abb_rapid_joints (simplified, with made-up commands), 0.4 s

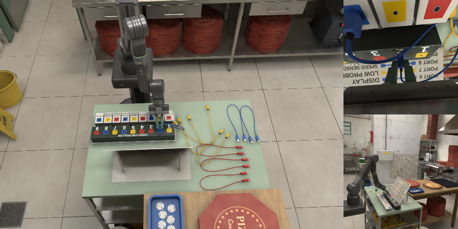R joints -19 45 118 -152 28 169, 534 176 89, 70 1 -71, -1 100 1, 14. Torso joints 537. Base. Camera 1491 225 1536, -58 1 -81, 3 100 -1
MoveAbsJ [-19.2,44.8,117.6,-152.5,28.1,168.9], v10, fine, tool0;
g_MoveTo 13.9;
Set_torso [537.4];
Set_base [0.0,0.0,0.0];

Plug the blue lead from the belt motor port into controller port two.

MoveAbsJ [-18.9,46.5,117.1,-153.8,28.4,170.2], v20, fine, tool0;
g_MoveTo 0.0;
Set_torso [536.5];
Set_base [0.1,-0.1,0.0];
